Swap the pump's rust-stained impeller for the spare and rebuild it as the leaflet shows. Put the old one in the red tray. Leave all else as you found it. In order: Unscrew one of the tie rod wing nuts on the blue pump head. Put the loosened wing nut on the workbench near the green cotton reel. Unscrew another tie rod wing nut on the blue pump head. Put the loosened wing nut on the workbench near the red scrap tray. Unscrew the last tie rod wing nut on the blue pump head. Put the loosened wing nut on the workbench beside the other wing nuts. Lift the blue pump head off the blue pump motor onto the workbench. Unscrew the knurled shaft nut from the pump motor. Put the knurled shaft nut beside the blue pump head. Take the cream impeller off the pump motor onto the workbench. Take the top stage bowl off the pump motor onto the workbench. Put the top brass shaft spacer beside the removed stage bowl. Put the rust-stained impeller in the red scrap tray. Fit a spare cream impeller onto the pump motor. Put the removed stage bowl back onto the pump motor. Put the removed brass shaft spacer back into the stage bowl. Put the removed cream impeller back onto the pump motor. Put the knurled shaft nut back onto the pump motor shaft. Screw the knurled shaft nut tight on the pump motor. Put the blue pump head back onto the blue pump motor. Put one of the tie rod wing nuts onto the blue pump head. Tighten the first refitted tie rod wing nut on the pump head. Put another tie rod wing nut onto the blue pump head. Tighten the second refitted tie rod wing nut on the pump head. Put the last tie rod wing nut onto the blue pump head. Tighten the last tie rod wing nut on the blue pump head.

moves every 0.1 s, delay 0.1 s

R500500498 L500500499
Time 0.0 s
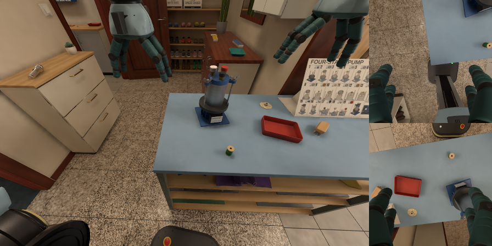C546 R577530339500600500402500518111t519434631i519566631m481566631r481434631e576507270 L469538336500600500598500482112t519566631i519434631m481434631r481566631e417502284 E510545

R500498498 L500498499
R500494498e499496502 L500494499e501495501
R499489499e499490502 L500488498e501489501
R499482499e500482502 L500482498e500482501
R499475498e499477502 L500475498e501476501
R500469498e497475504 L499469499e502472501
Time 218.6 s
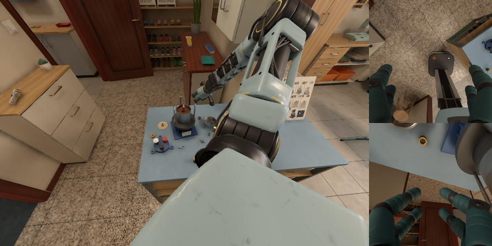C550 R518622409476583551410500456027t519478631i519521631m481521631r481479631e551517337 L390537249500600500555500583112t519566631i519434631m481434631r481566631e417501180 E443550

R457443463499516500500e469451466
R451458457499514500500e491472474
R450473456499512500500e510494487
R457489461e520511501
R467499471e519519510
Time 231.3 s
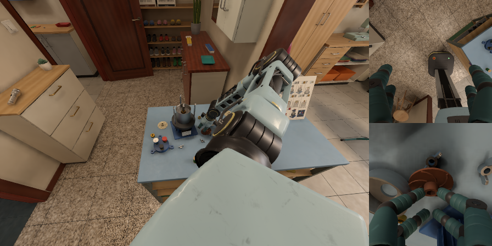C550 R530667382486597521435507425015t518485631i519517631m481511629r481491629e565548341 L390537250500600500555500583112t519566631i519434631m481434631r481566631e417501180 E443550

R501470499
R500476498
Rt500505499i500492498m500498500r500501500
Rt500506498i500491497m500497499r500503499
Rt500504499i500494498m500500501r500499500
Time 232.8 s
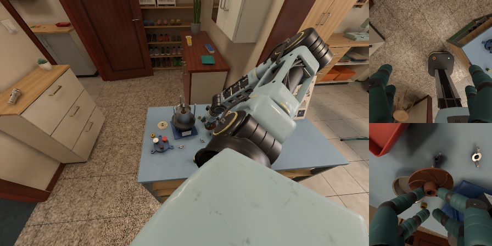C550 R537651381497594533415515450015t518485631i519517631m481510629r481491629e570536334 L390537249500600500555500583112t519566631i519434631m481434631r481566631e418501180 E443550

R556490488522570502500i500489496m500496498r500504498e520511483
R558494486520572502500t500507497i500488495m500495498r500505498e513512490
R559498485518572503500t500508497i500486495m500495498r500505498e508513495
R559502483515573503500t500509497m500495498r500505498e505513499
R559505481513573504500e503512500
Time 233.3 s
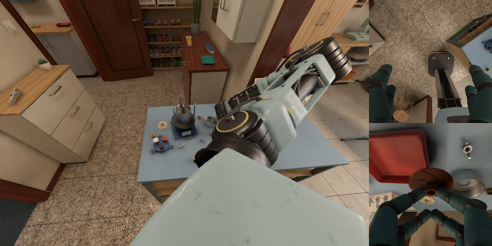C550 R560648377534584543411514543014t518486631i519516630m481507627r481494627e577539328 L390536250500600500555500583112t519566631i519434631m481434631r481566631e417501181 E443550

R557509481510571505500e502511501
R553513481508566505500e501511502
R543517485505549504500
R531519489
R518515493501513501500
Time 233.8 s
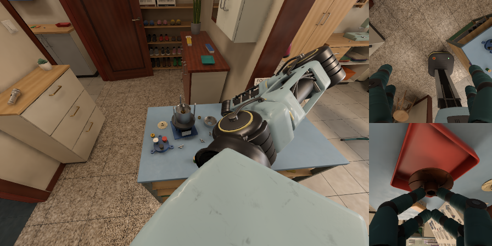C550 R581653369554583512476501597014t518486631i519516630m481507627r481494627e577544329 L390536250500600500555500583112t519566631i519434631m481434631r481566631e417501180 E443550

R510509496
R504503497
Rt500505498i500490496m500500501r500500501
Rt500503499i500494498m500504502r500496502
hold
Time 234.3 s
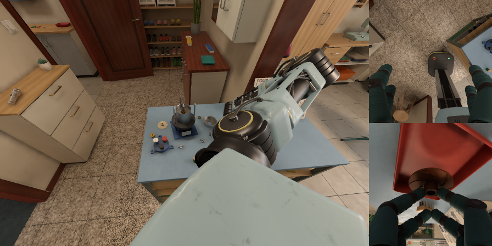C550 R584656368554583510480501598015t518485631i519517630m481508628r481493628e577545329 L390536250500600500555500583112t519566631i519434631m481434631r481566631e417501180 E443550

R500501499
R500509499m500501500r500499500
R499519500
R499526500
R499527500i500493498m500499500r500501500
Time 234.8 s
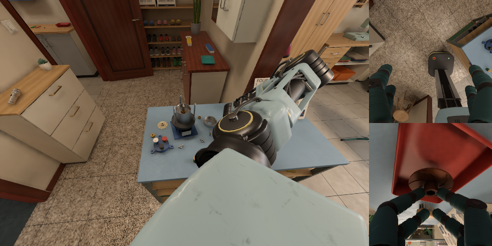C550 R584659369554583510481501598015t518485631i519517630m481511629r481491629e576546331 L390536250500600500555500583112t519566631i519434631m481434631r481566631e417501181 E443550

R500523499t500505498i500492497m500498499r500502499
R500517498t500506498i500490497m500496499r500504499
R500510498t500507497i500489496m500495498r500505498
Rt500506498i500490497m500498499r500502499
Rt500503499i500494498m500503501r500497501
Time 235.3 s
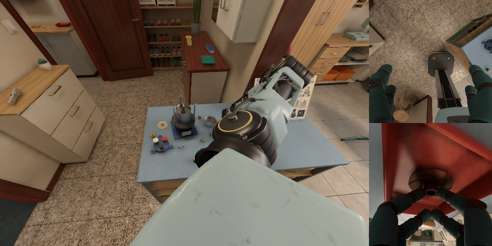C550 R584667369554583510481501598015t518485631i519517630m481508628r481494628e571552336 L390536249500600500555500583112t519566631i519434631m481434631r481566631e417501180 E443550

R500500499
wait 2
Rt500502499i500497499
Rt500501500i500499500m500499500r500501500
Rt500498500i500502500m500501500r500499500
Rt500496500i500504500m500504500r500496500
